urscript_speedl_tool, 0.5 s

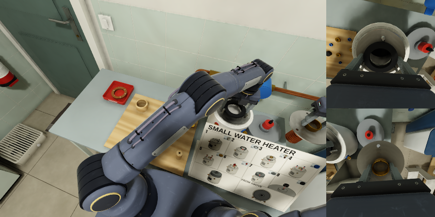R 555 526 287, 0 100 0, 96 0 -28, 50. L 336 621 428, 0 100 0, 96 0 -27, 99. Base. Head 20 56. Camera 811, 0 83 56, 100 0 0

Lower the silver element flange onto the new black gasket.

speedl(in_tool([0.000, 0.000, 0.000, 0.00, 0.00, 0.00]), a=5) # right
rq_move(170) # right
speedl(in_tool([-0.001, -0.001, 0.026, 0.00, 0.00, 0.00]), a=5) # left
rq_move(58) # left
set_base([0.000, 0.000, 0.000])
set_head([0.00, 0.00])
